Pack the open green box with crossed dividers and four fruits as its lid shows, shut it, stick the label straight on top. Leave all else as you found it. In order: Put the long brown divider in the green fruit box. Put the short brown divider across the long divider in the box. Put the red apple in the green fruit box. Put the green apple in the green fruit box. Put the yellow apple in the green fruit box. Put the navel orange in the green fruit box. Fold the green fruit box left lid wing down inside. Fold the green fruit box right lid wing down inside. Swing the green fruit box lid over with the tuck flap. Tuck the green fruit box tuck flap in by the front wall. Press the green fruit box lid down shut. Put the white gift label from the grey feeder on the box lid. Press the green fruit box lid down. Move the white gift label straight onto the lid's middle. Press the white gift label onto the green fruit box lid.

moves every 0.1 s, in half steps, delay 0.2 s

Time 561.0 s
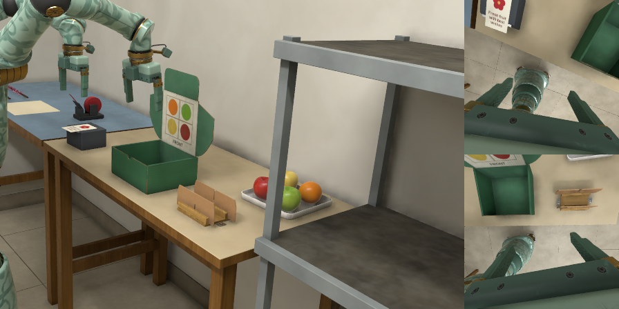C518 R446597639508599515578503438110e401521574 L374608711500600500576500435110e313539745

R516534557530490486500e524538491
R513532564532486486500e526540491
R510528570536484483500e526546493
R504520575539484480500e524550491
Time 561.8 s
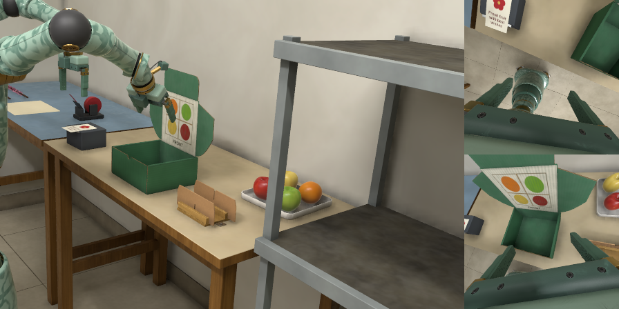C518 R452609667522575563591508460110e412539571 L374608711500600500576500435110e313539745

R481448559543460444500e507544487
R475438548537456434500
R468432536533454425500
R461434528528456418500
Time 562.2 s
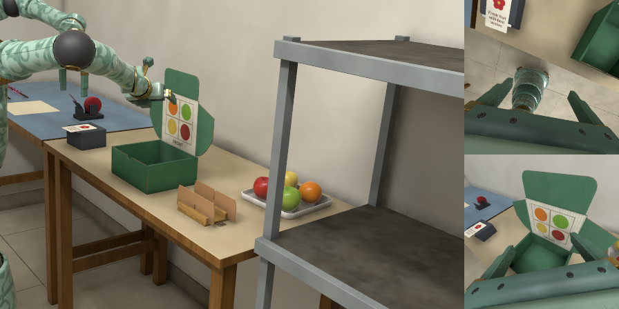C518 R448600681521542588597480487110e415550569 L374608711500600500576500435110e313539745

R453436520527456412500
R442442512526456407500e500532492
R431454508526454407500e501530494
R422466502526454407500e504526501
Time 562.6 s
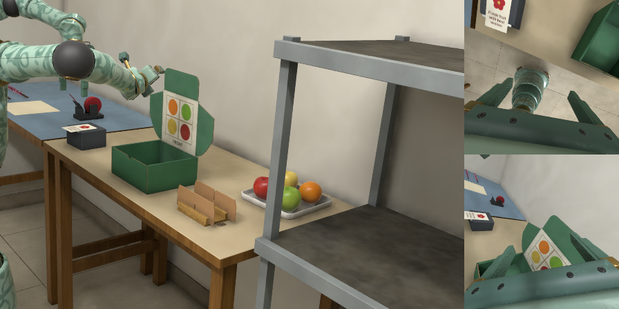C518 R439586687505513599566425506110e415556567 L374608711500600500576500435110e313539745

R415482494524452407500e502522498
R411494487524450409500e504522501
R412512479523450411500e505526503
R416526474525450411500
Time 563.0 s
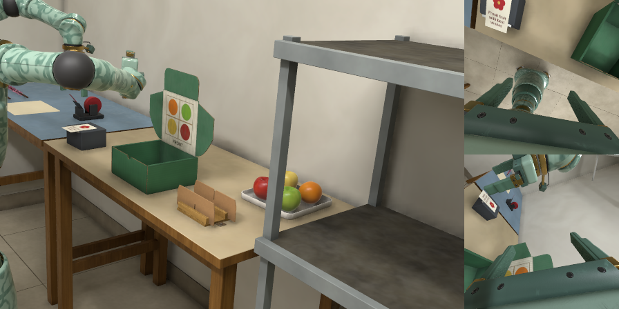C518 R421580687474501597498400501110e416562566 L374608711499600500576500435110e313539745

R423540467522448415500
R434554463520446418500
R447562460517446420500
R460568457514446423500
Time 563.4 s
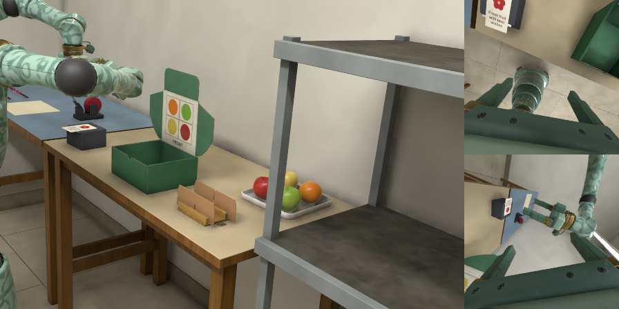C518 R404587681443514581441424472110e417566567 L374608711500600500576500435110e313539745

R475572456512446427500
R491574457511448431500
R505572458508450434500 L500500500
R517568459503450437500
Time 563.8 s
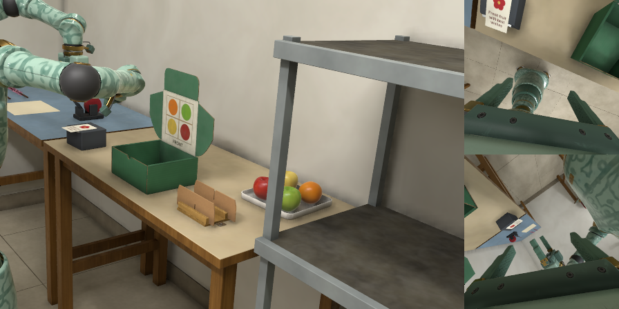C518 R396602672431543558428469438110e419569569 L374608711500600500576500435110e313539745

R529560461501452441500e511514515
R538554465498456444500
R544548468497460448500e510508512
R548540469494462452500e510502512
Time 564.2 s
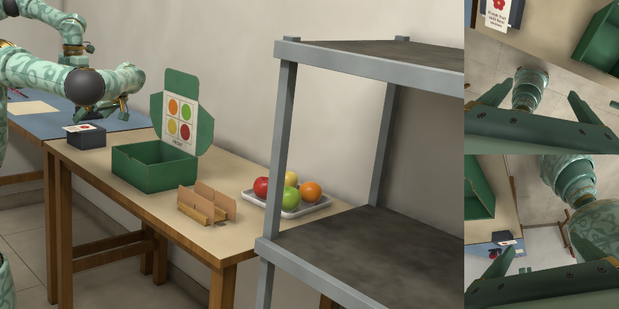C518 R401616663441572536449501414110e420572572 L375608711500600500576500435110e313539745

R551530474494466454500e510496512
R552524478493470458500e509496514
R551518480492472463500e509498514
R549510482491476467500e507498514
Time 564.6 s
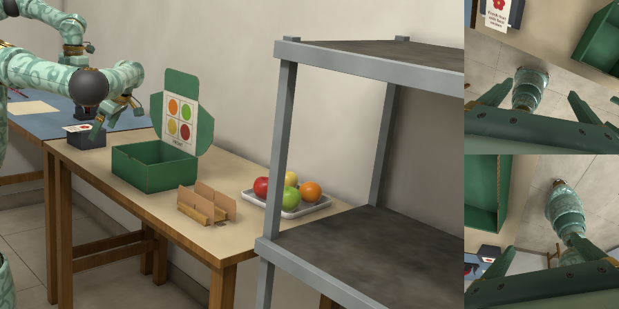C518 R412625657463591519477511403110e422572575 L375608711499600500576500435110e313539745

R546506485490480469500e506498510
R539502488491482474500
R535500489493484476500
R530498492494488480500
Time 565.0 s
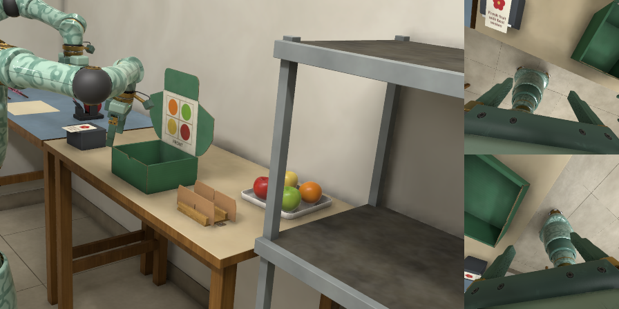C518 R423627653484598507497507400110e423572577 L375608711500600500576500435110e313539745

R526498493495490485500
R520498494495492487500
R513498497496496491500
R506498499499498496500
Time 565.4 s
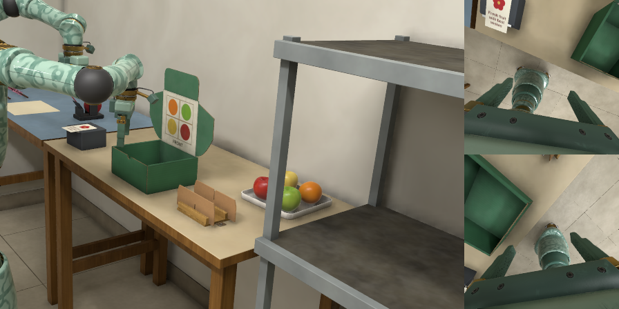C518 R429627652497600502506502400110e424572578 L375608711500600500576500435110e313539745

R502498498
hold
hold
hold
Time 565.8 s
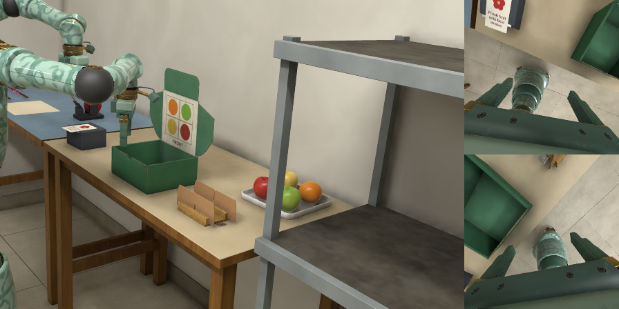C518 R431627651500600501508501400110e424572579 L375608711500600500576500435110e313539745

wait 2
L499500496498498500500
L499500487494496499500
L501500478488492499500e499506504
L501502465482486500500e498500502
L503500456476482499500e499506504
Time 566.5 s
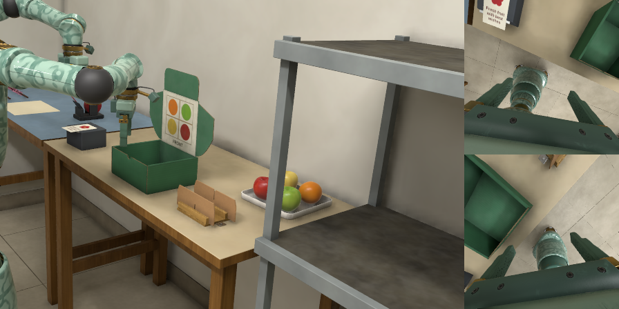C518 R431627651500600501508501400110e424572579 L374608710500600496578498437110e313539745

L503496447469476500500e499508506
L505492440463472502500e501512506
L508486432458466503500e496514511
L512478425454460506500e498516510
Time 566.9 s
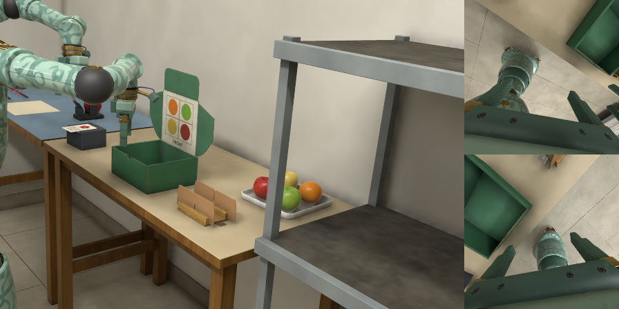C518 R431627651500600501508501400110e424572579 L375608699502597477587487452110e313541746

L515468421447454509500e498516510
L520458425442450514500e496516511
L527444430438444521500e495520513
L534434436435440527500e495524513
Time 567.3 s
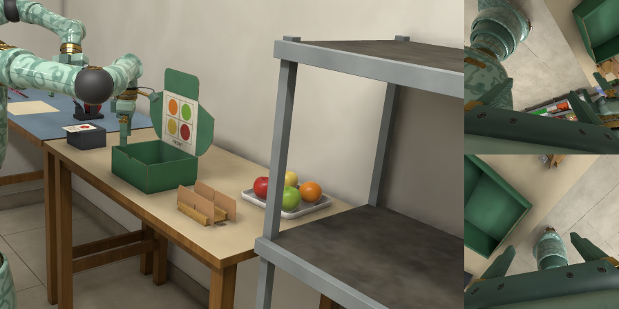C518 R431627651500600501508501400110e424572579 L378602683508583445598482488110e312543748

L542428446429436534500e497524516
L553424464426434541500e495528515
L561422484422432549500e495530515
L565426504419430554500e493526515
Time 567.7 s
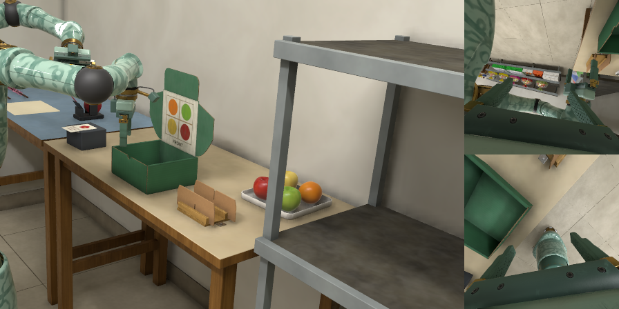C518 R431627651500600501508501400110e424572579 L387588670525552418592512536110e312547750

L569436523418430560500e493530515
L571452542414432567500e495534513
L569472560413432571500e493530513
L564496573413434573500e491528512
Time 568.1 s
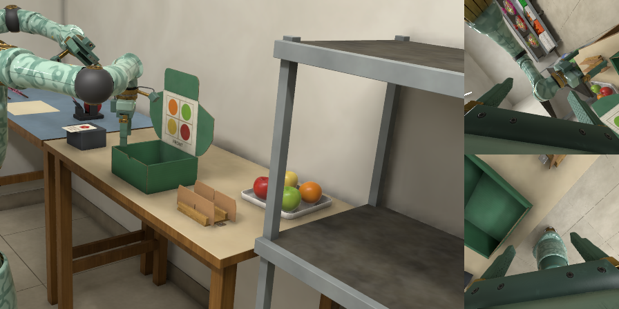C518 R431627651500600501508501400110e424572579 L402573672554519418548573549110e311553753

L555518579412436575500
L540542580416440578500
L526562579417440580500e492526510
L511578574420440579500e492524509
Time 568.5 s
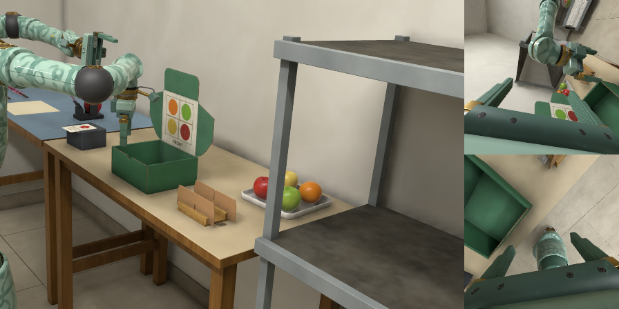C518 R431627651500600501508501400110e424572579 L415575688581513443481598496110e309559755

L496590565426440578500e494526507
L480600555434442578500e497522503
L466602546443444576500e500518502
L455594539454446572500e500514500
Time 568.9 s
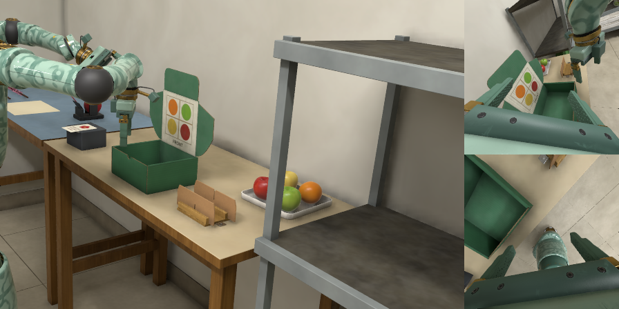C518 R431627651500600501508501400110e424572579 L417590701587535465450560438110e308564757

L448584532465450566500e502514498
L447570525475456558500e505510497
L448558522483464552500e507508495
L449546518488468545500e507506495
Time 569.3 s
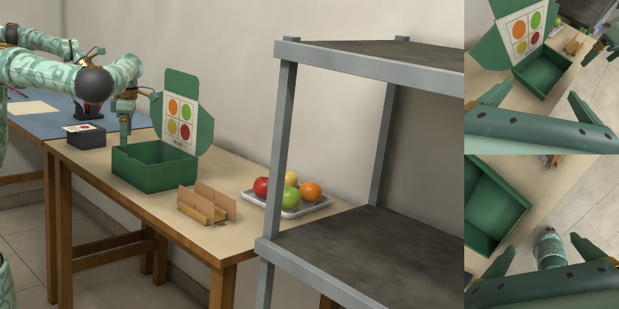C518 R431627651500600501508501400110e424572579 L406613711567572480469502405110e307569757

L452538514494472540500e507504495
L458530513497478534500e507502495
L465522513498482528500e507502495
L469516510499484522500e505502497
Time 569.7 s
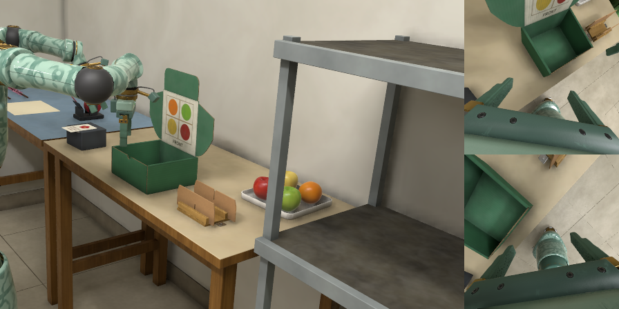C518 R431627651500600501508501400110e424572579 L395623715544589487494488401110e308571757

L474510507500488518500e503502497
L481506504501492513500e503502497
L487504501500496508500e502500498
L494502501501498504500e502500498
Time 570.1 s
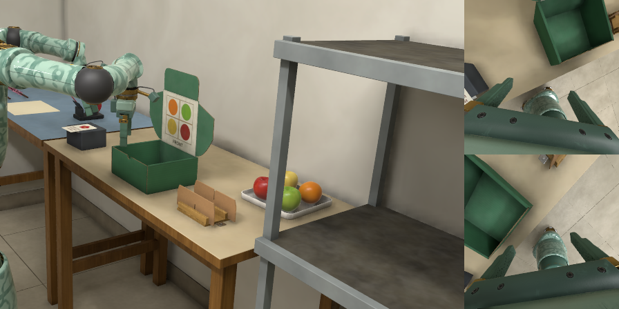C518 R431627651500600501508501400110e424572579 L389626717530595490507488401110e309571756

hold
hold
hold
hold
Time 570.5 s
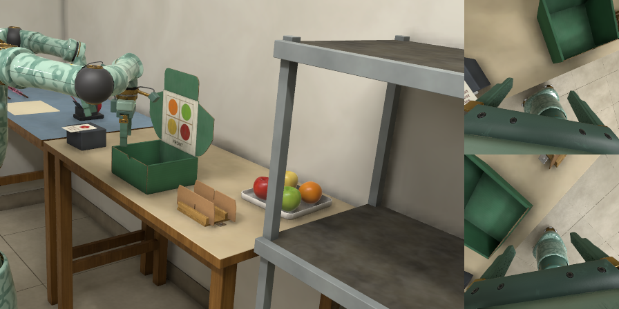C518 R431627651500600501508501400110e424572579 L388626717528596492509489401110e309571756

B501497499
B505489496
B509478492
R506502499500500500500 B513468488
B516459484
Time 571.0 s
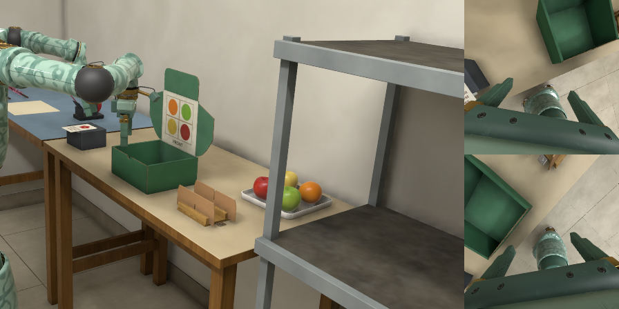C518 R432626650500600501507501400110e426572577 L389626716528596491508489401110e312571755

B519451481
R500500498 B521446480
B523442479
B524440478
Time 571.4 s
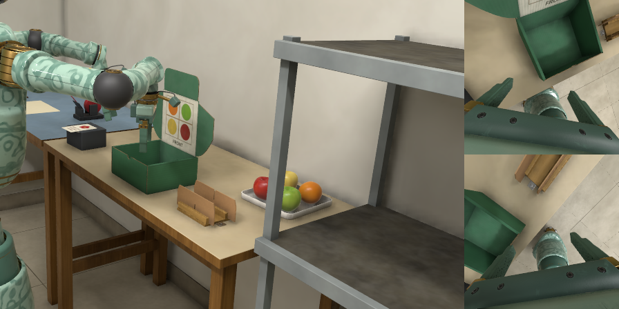C518 R447627640500600501504500400110e441572566 L407626708528596490504489401110e335571748

B523441478
B522444478
B520449480
B518455483
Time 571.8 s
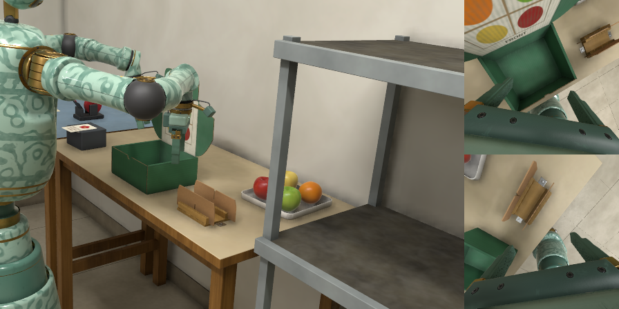C518 R477627618500600501496501400110e462572547 L442627689527596488497489401110e368571736

B515463487
B511473490
B506484494
hold
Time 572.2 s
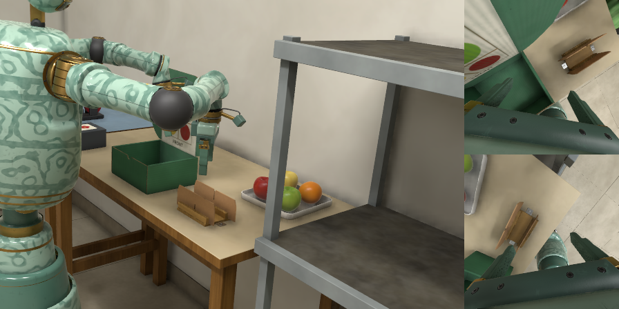C518 R496627602500600501491501400110e477572531 L465626674526596487492489401110e394571726

hold
hold
hold
hold
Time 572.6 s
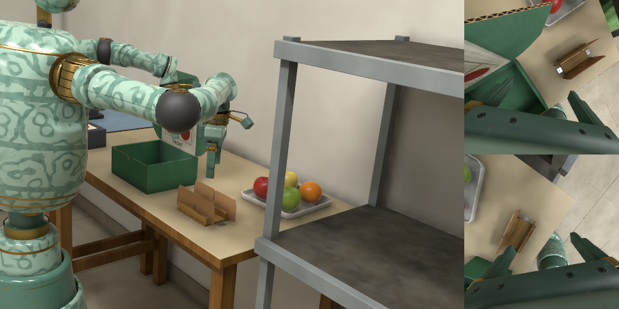C518 R499627598500600501490501401110e480572528 L469626671526596487491489401110e399571723

hold
hold
E503501
E522504
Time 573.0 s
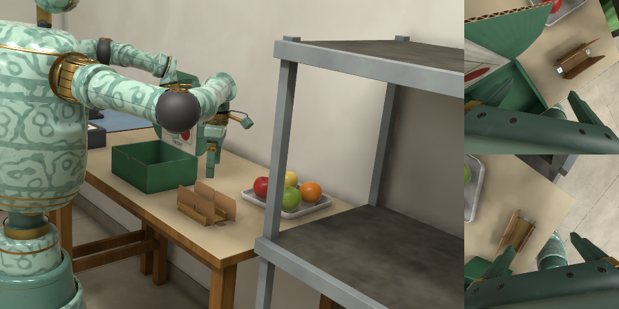C518 R499627598500600501490501401110e480572528 L469626671526596487491489401110e399571723

E551509
E580514
E593516
E583514
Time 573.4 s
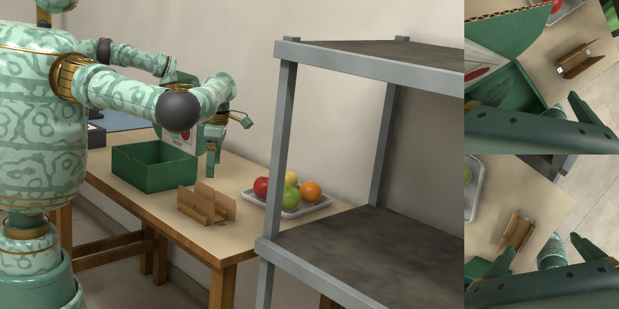C518 R499627598500600501490501401110e480572528 L469626671526596487491489401110e399571723

E554509
hold
hold
hold
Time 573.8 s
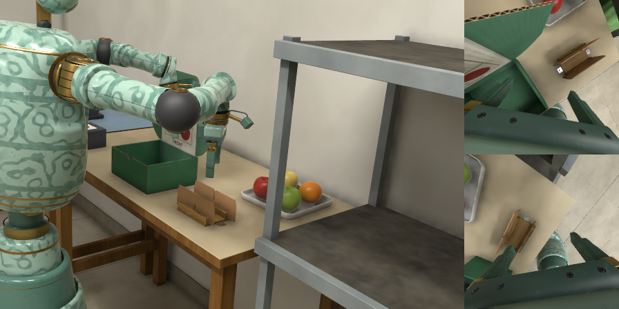C518 R499627598500600501490501401110e480572528 L469626671526596487491489401110e399571723

hold
hold
hold
R500508500500512500490 L505506482500512496490
R501516498500528500473 L512512461500526488472
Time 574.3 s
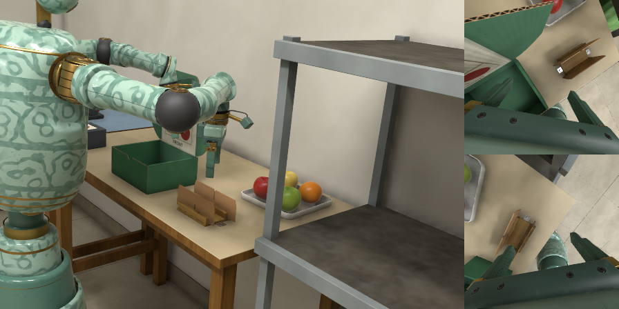C518 R499627598500600501490501401110e480572528 L469626671526596487491489401110e399571723

R502524496500538500500 L521520445498538483500
R502528496500544500483 L529526438499546481483
R501530498500548500500 L535532440497548480500
R501528498498548499483 L542536443498548478483
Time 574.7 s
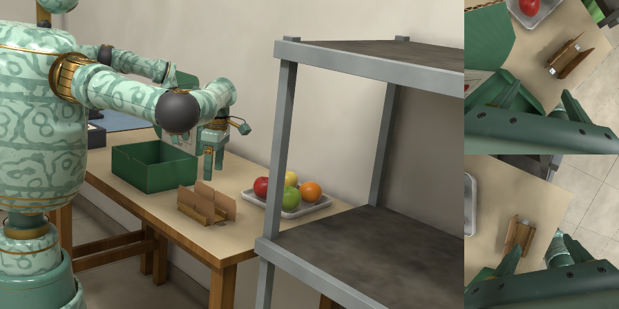C518 R499631598500600501468501405070e480572528 L472630662531593479468490406069e400577721

R501528498498548499500 L549540452498548478500
R501528498500548500491 L553542461498546478492
R501524498500540500500 L545536472498538483500
R501516498500528500500 L533526482500526488500
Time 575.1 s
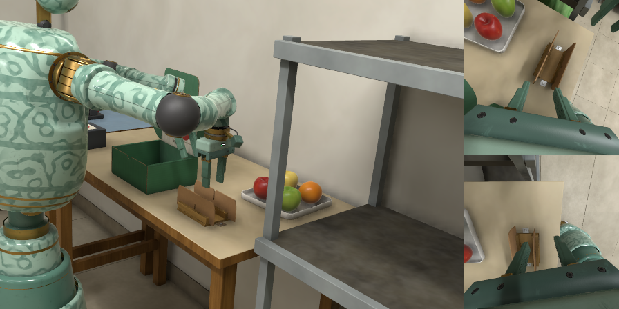C518 R500638598500600500436500423040e480574529 L482638650534588465435495424040e404589712

R498508499500514500500 L516512491499512493500
R498502499 L504504497
hold
hold
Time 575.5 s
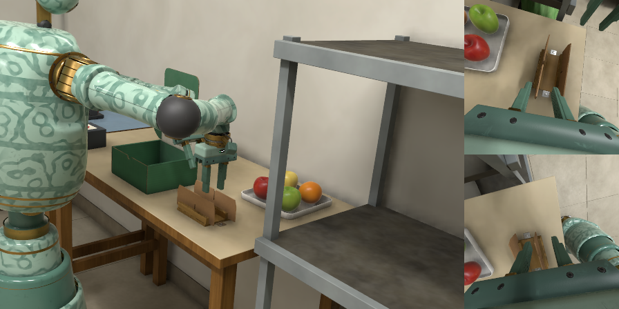C518 R500641598500600500423500436040e480575529 L488643646534585459423500436040e407595704

hold
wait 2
L500496500
R498498499
hold
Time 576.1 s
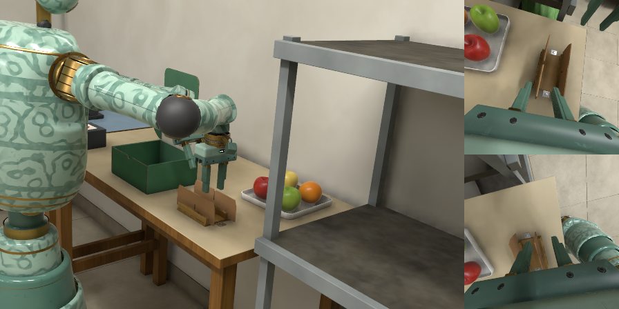C518 R500641598500600500423500436040e480575529 L488643647534585459423500436040e407595704

hold
hold
L501516498500502500497
L504534497
L505544498
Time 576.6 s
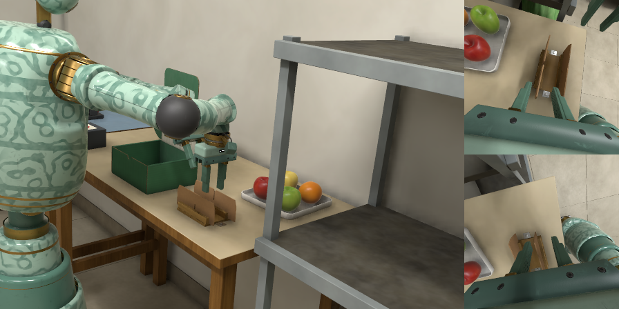C518 R500641597500600500423500436040e480575529 L488643647534585459423500436040e407595704

L504546497
L503542495
L503538495502500501495
L502528496
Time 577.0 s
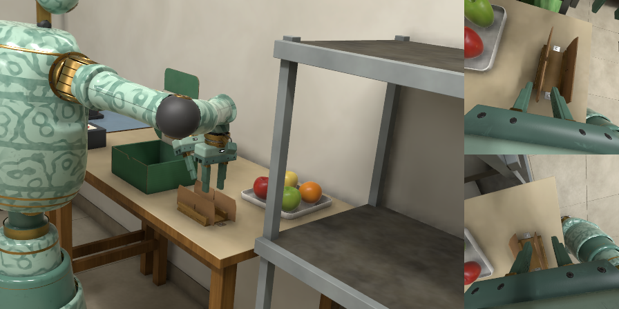C518 R500641597500600500423500436040e480575529 L489653646533585459423500437037e407600701

L502518496
hold
L500502500
hold
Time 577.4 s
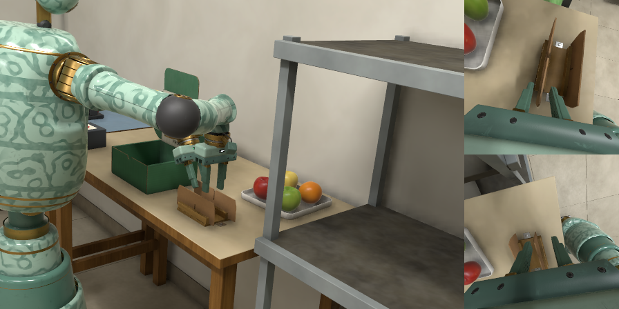C518 R500641597500600500423500436040e480575529 L490659645533585459423500437032e407602697

L498500499501500498468
L498498499
hold
hold
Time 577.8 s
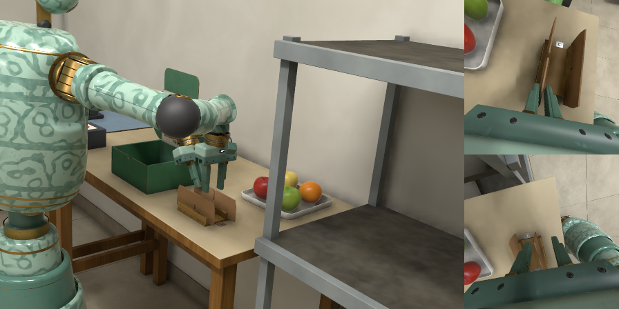C518 R500641597500600500423500436040e480575529 L490659645534585460423500437002e407603697

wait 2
L500480500
L500460500
L497442501
L498428499
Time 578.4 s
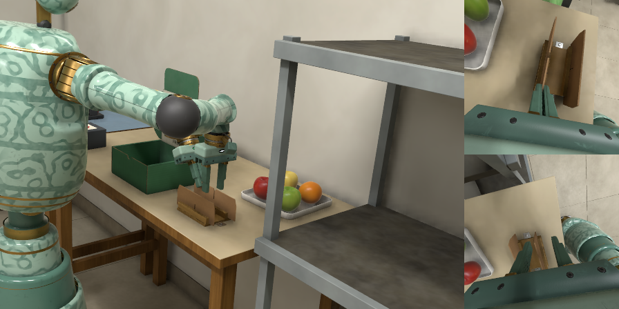C518 R500641597500600500423500436040e480575529 L490657645534585459423501437002e407602698

L497412501497500501500
L493406508e505446528
L476422528
R497498501 L454448550
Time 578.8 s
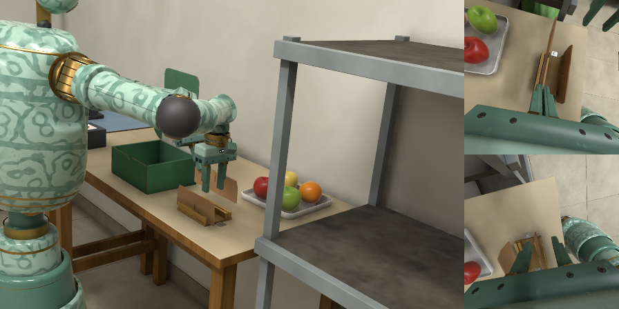C518 R500641597500600500423500436040e480575529 L490642645534585459423500436002e408595702

L440476568
R497498505 L433494577
R489502519 L432502579
R479506539 L432504579
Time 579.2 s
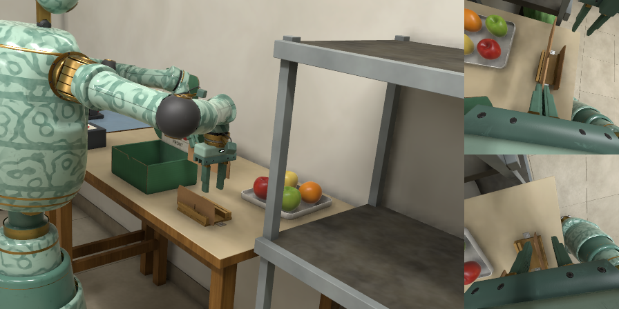C518 R500641598500600500423500436040e480575529 L482630655534585459423500436002e402588715

R467510564 L431506581
R458512580 L431506581
R464510569 L431506581
R474508547 L429506580
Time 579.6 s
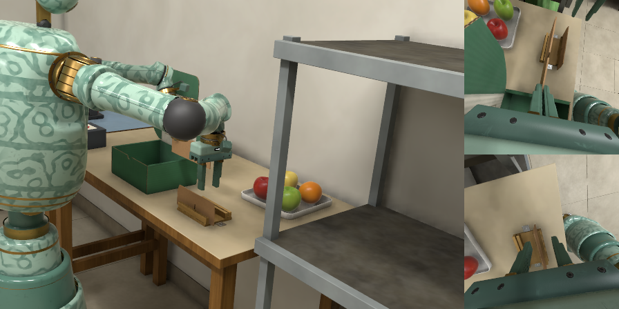C518 R496642606500600500423500436040e484578535 L467630673534585459423500436002e386590731

R487504523 L430504578
R494500506 L430504578
L432506579502500501500
L436506575
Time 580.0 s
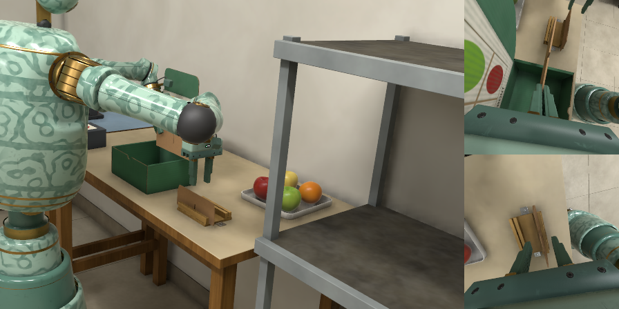C518 R490644617500600499423500436040e489582545 L452630690534585459423500436002e367590741

L451504555
L467502535
L483502518
hold
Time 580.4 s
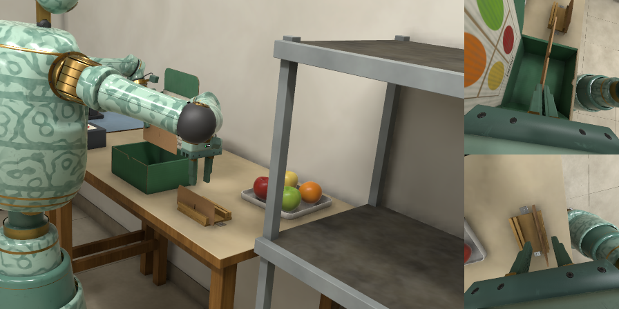C518 R490644617500600500423500436040e489582545 L439631705534585459423500436002e351589745

hold
hold
hold
R503514499 L497516496
R504528500500500500496 L497536494
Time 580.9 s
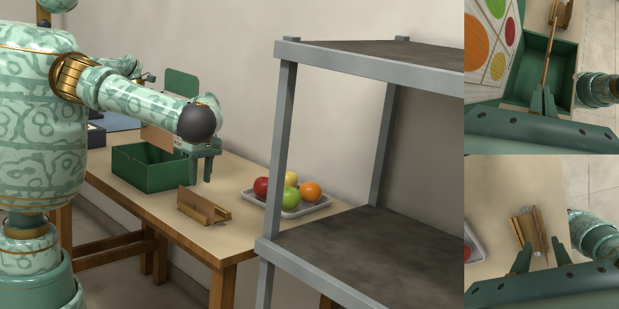C518 R490644617500600500423500436040e489582545 L437632708534585459423500436002e348589745

R503540499 L498556495
R503544499 L498568499
R501542498 L498572499
R501536498501500498496 L498570499
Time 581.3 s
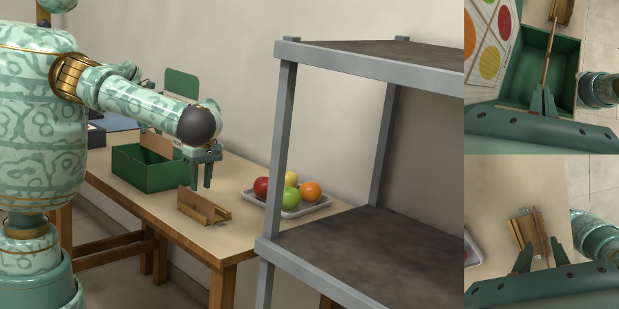C518 R491649617500600500423499436036e489584546 L437639707533585459423500436002e348592744

R501526498 L498562499
R498516499500500500468 L500550500
R498508499 L499538502
L497528501
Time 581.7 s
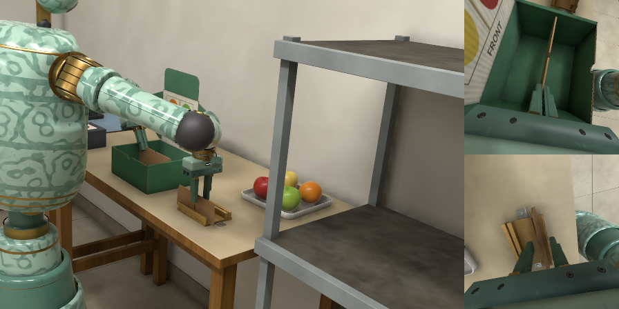C518 R491658617500600500423500436032e488587546 L436654707533585459423500436002e348600742

R498502499 L498514499
hold
hold
R498482499
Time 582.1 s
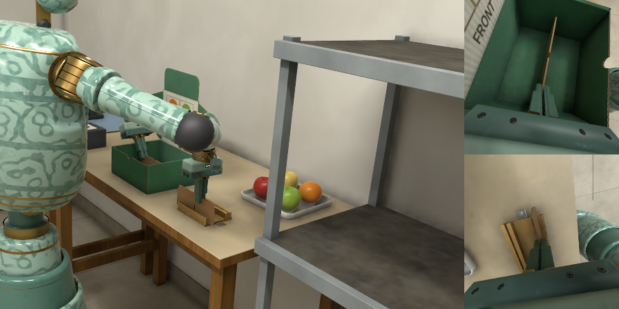C518 R491658617500600500423500436002e488588546 L436660707534585459423500436002e348603740

R498460499
R498438499500500500500
R498424504
R492416514500492500500
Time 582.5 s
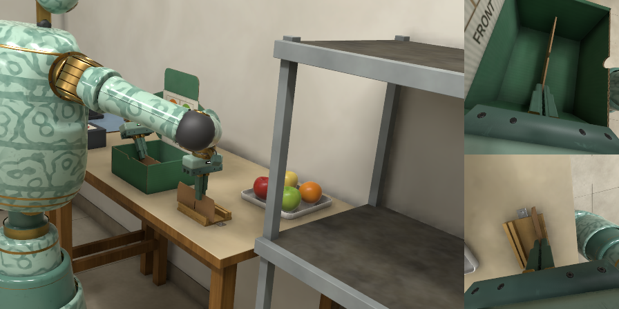C518 R491654617500600500423500436002e488586546 L436660707534585459423500436002e348603740

R485416531500482500500
R469444556499468502500e525480559
R457476579499454502500
R453490590500446500500
